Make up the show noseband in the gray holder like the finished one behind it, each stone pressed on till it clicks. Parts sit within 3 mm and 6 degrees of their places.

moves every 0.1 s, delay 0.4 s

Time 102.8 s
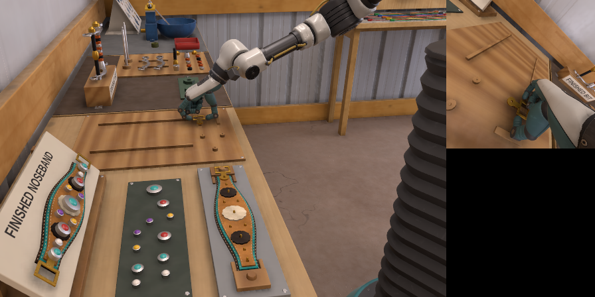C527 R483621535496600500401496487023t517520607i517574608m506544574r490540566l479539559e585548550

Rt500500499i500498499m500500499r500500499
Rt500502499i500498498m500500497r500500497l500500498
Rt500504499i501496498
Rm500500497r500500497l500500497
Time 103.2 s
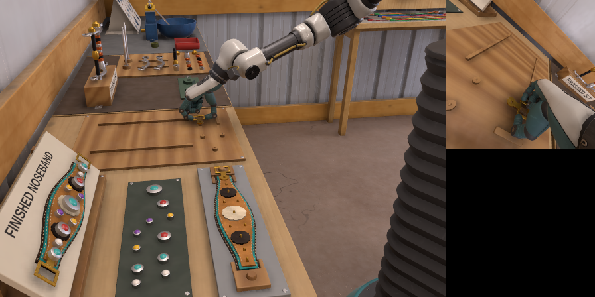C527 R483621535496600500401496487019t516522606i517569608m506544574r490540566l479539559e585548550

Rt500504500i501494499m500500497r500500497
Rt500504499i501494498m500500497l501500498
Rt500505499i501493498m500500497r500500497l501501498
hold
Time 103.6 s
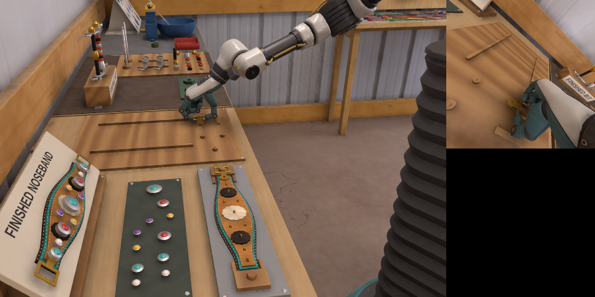C527 R483621535496600500401496487019t517522606i517569607m506544571r490540563l479539557e585548550

Rt500505498m500500497r500501497l500500498
Rm500500497l500500498
R501493499
R501481499m500501498r500501498l500501498
R502473498500498500500
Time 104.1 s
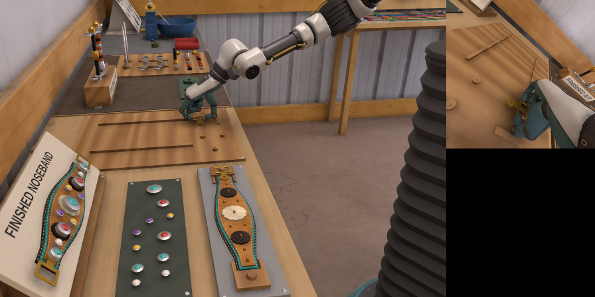C527 R483621535496600500401496487019t517523607i517569608m506544567r490540560l479540554e585547550

R507472495500495500500
R513480490500491500500m500500499r499501499l500501499
R519488485500486500500
R522496482500483499500
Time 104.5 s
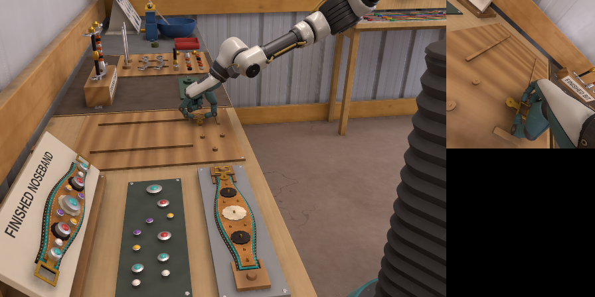C527 R483619535496600500401496487019t517523607i517569608m506544564r490541558l479540552e585545552

R523498481500481499500
R521498483500483500500
R517498487500487500500
R511498491500492500500
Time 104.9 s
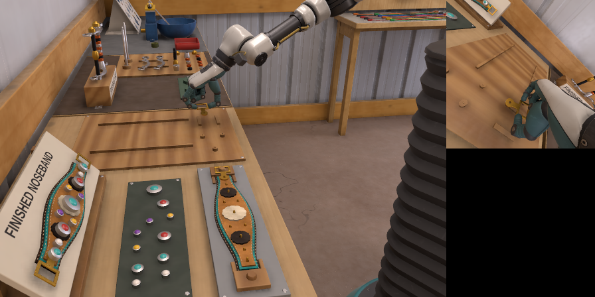C527 R487611532496600500403496476019t517523607i517569608m506545563r490542556l478542551e585534561

hold
hold
hold
hold
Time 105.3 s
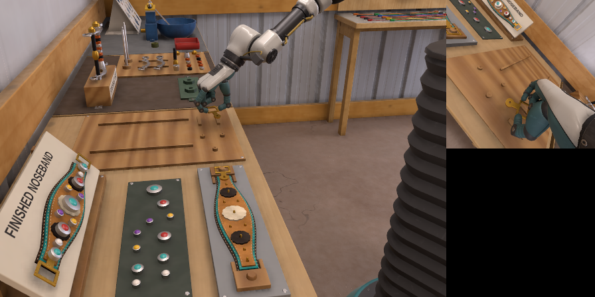C527 R495611526497600499411497455019t517523607i517569608m506545563r490542556l478542551e584526564

hold
R503497499
hold
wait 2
B500500501
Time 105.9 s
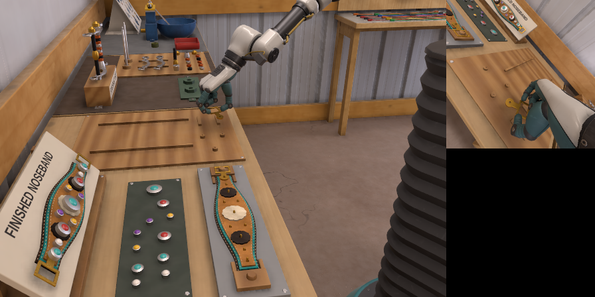C527 R496611525497600499413497452019t517523607i517569608m506545563r490542556l478542551e584525565

B502499506
B507498516
B512496529
R499499497500500499500 B517495541
B521493551
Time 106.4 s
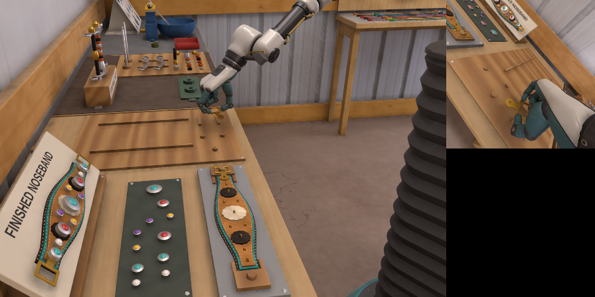C527 R496611524497600499413497452019t517523607i517569608m506545563r490542556l478542551e583524565

B525493559
B528492567
B530492572
B531491576
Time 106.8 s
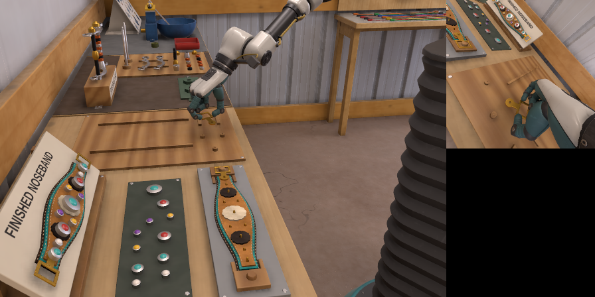C527 R488611510497600498417496445019t517523607i517569608m506545563r490542556l478542551e572525556

B532491578
B532491578
B531492576
B529492572
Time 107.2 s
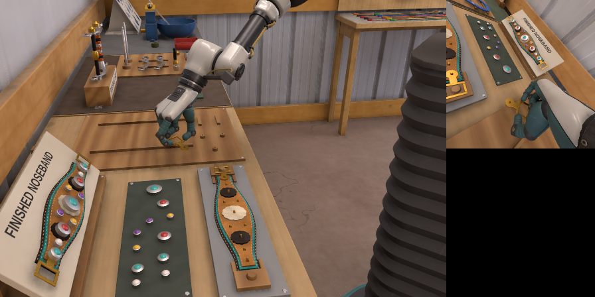C527 R471611470498600498429497430019t517523607i517569608m506545563r490542556l478542551e545524532

B527492566
B524493558
B520494549
B516495539
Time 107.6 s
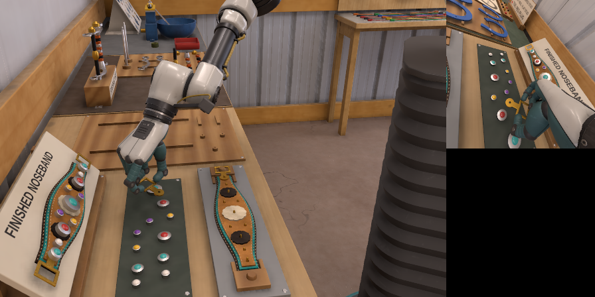C527 R463611420499600497447497415019t517523607i517569608m506545563r490542556l478542551e520524497

B511497527
B506498515
hold
hold
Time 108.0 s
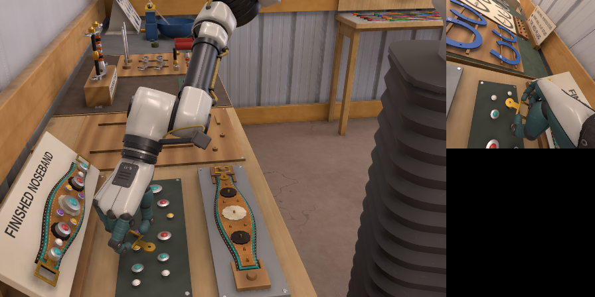C527 R465611380499600498463497407019t517523607i517569608m506545563r490542556l478542551e507524467

hold
hold
hold
hold
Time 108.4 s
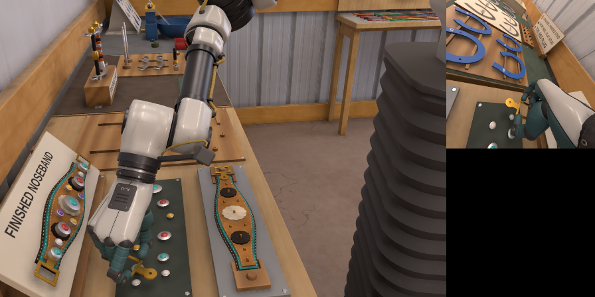C527 R467611368499600498468497405019t517523607i517569608m506545563r490542556l478542551e504524458

R508498501500492500500
R515498502500483500500
R519498502500478500500
R519499502500478500500
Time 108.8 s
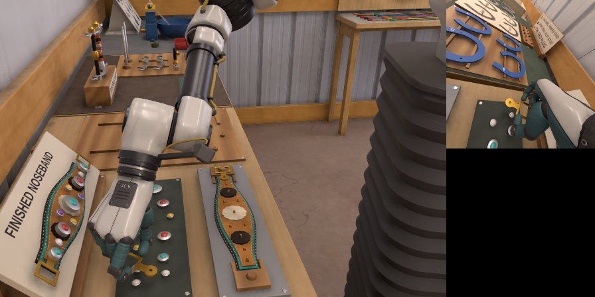C527 R467611369499600497468497405019t517523607i517569608m506545563r490542556l478542551e504524458

R520499502500478500500
R522499502501475500500
R524498502500472500500
R527498501500469500500
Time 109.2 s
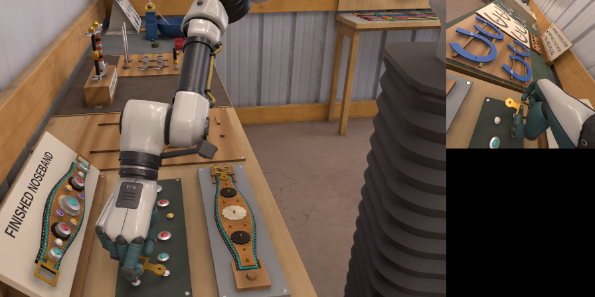C527 R471611370500600497485497401019t517523607i517569608m506545563r490542556l478542551e502519456

R529499502500466500500
R530500502500464500500
R529500503500463499500
R529500503500463499500
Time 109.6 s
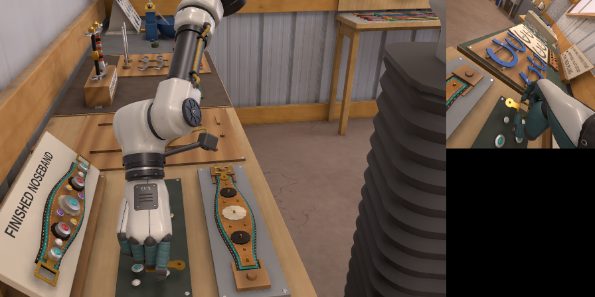C527 R478612371500600497518497402019t517523607i517569608m506545563r490542556l478542551e501516453

R529499503500464500500
R530500503500464500500
R530500503500463500500
R529500503501464500500
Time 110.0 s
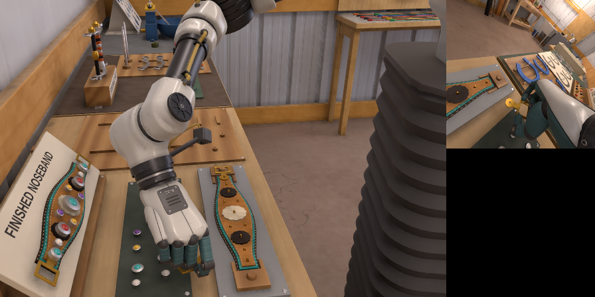C527 R489612371502600497562497421019t517523607i517569608m506545563r490542556l478542551e504526452

R528500502501465500500
R526500502501467500500
R522499502501474500500
R515499502501482500500
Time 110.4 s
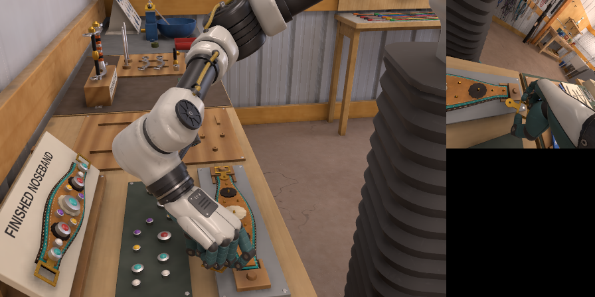C527 R501613372503600498592496461019t517523607i517569608m506545563r490542556l478542551e509538447

R508498502500491500500
R503499501500497500500
hold
hold
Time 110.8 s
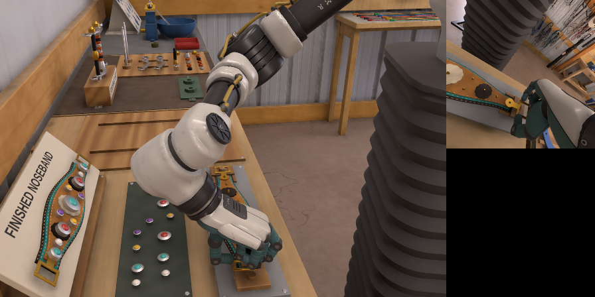C527 R511613373503600500600497504019t517523607i517569608m506545563r490542556l478542551e516549439

R501498500
hold
hold
hold
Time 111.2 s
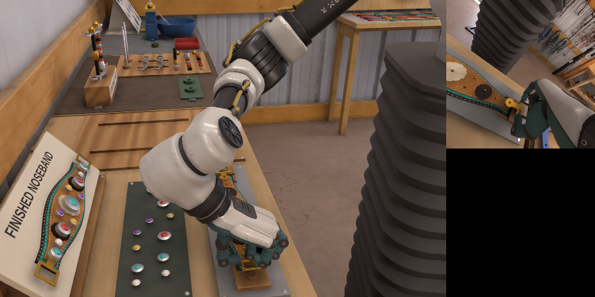C527 R512614374503600500599497512019t517523607i517569608m506545563r490542556l478542551e518551438

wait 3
R501504501
R502509501
R502511500
R501509500
R501505500
hold
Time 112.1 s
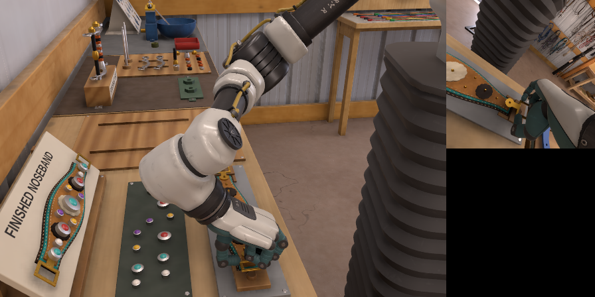C527 R512615374503600500599497511019t517523607i517569608m506545563r490542556l478542551e518551438

hold
hold
hold
hold
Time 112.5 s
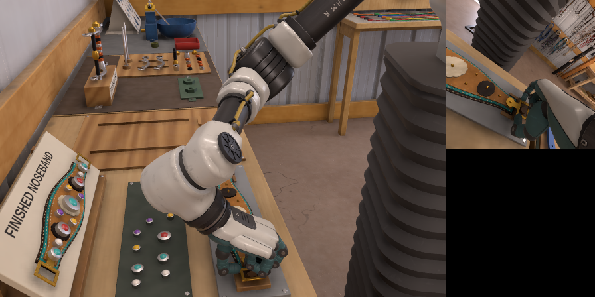C527 R513618374504600500599496512019t517523607i517569608m506545563r490542556l478542551e520554436

R500499500
hold
R500499500
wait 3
Ri501494499r500501500
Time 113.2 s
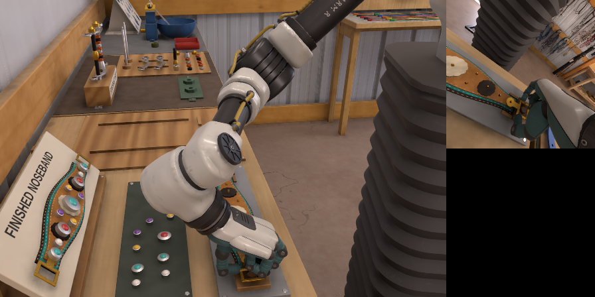C527 R512619374503600500599497512019t517523607i517569608m506545563r490542556l478542551e520554436

Rt500502499i500497499
Rt500499500i500501500r500499500
Rt500497500i500503499r500499500
Rt499495500i500505499
Ri499506500m500499503r500499502l500499502
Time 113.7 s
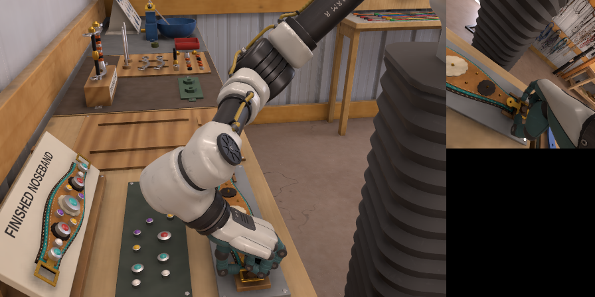C527 R512619374503600500599497512019t517523607i517569609m506545563r490542556l478542551e520554436

Rm500499507r500499506l500499503
Rm500498507l501498506
Rm500500506l500499504
Rm500500505r500500502l500500503
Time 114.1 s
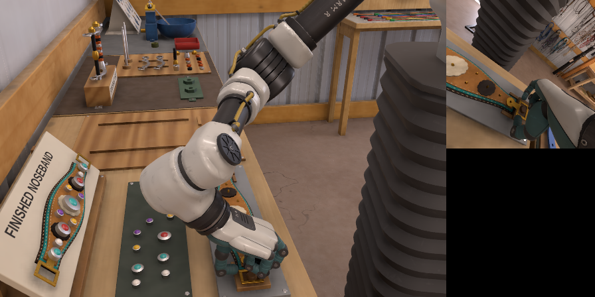C527 R512619374503600500599497512024t516520607i517573608m506545563r490541556l478542551e520554436

Ri500499500r500500502l500500502
Rr500500502
Rr500500502
Rr500500502l501500501
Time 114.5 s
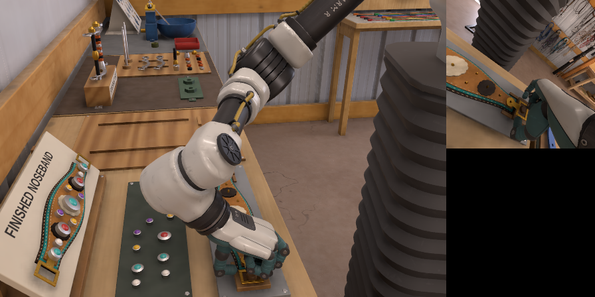C527 R512619374503600500599497512026t516518607i516576608m506543571r490540562l478540556e520554436

Rr500500502
hold
R501495500l500499501
R501485500
R501477500
R501480501
R501487501
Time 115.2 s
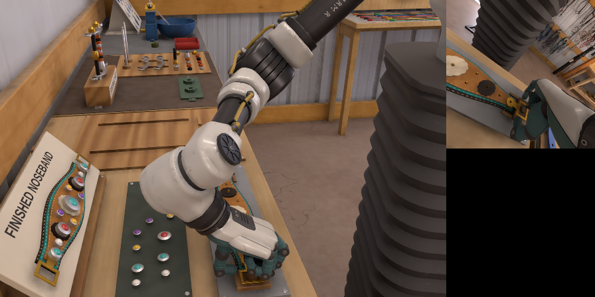C527 R512619374503600500599497512026t516518607i516575608m506543574r490540566l479540559e520553436

hold
hold
hold
B500500499
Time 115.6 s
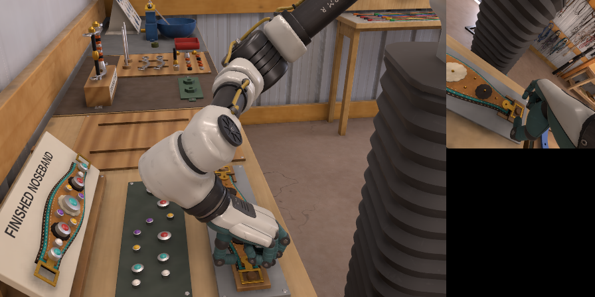C527 R512612374503600500599497512026t516518607i516575608m506543574r490540566l478539559e517550438

B502502493
B505505484
B508508473
B511510462
B514513453
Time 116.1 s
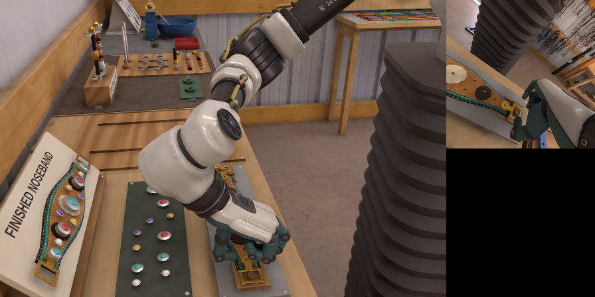C527 R512611374503600500599497511026t516518607i516575608m506543574r490540566l478539559e517549439

B517515445
B519517438
B521518430
B522519425
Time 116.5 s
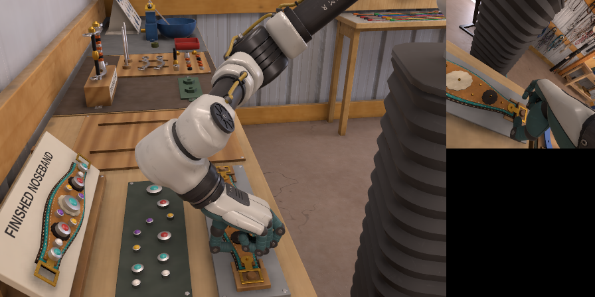C527 R510611379503600500600497504026t516518607i516575608m506543574r490540566l478539559e519549444

B523520423
B524521421
B525521419
B524521420
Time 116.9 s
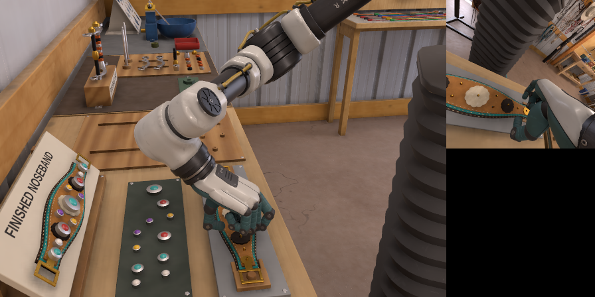C527 R507611395503600499598497483026t516518607i516575608m506543574r490540566l478539559e531549457

B524520421
B523519425
B521518430
B519517436
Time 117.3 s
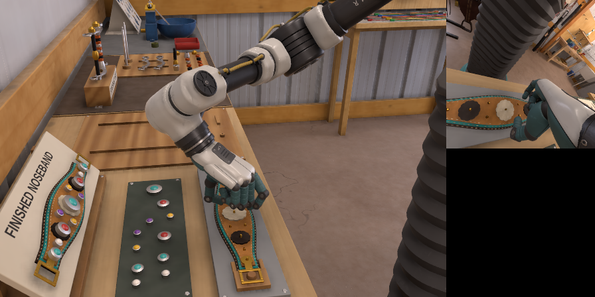C527 R507611410503600498593497463026t516518607i516575608m506543574r490540566l478539559e541549465

B517515443
B514513451
B511511460
B509509470
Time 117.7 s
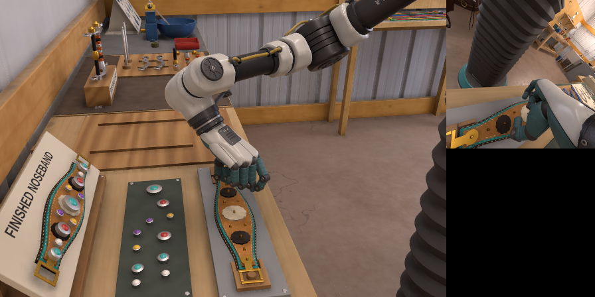C527 R510611426503600498582497443026t516518607i516575608m506543574r490540566l478539559e556549472

B506506481
B503502491
hold
hold
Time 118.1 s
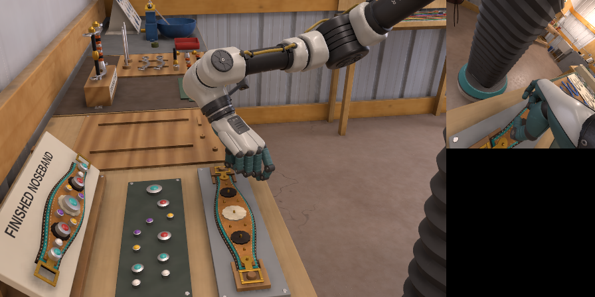C527 R515611437502600497572497431026t516518607i516575608m506543574r490540566l478539559e567549475

hold
hold
R495498495500505500500t501504500i501496500
R488498491500510500500t502511500i501495500
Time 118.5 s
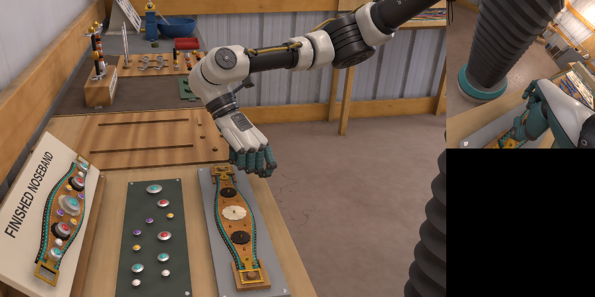C527 R516611439502600497570497429026t516518607i516575608m506543574r490540566l478539559e570549476

R480498488500515500500i500495500
R477499486500518500500t501507500i500495500
R475499485500520500500i500495500
R475499485500520500500t499495499i501497499
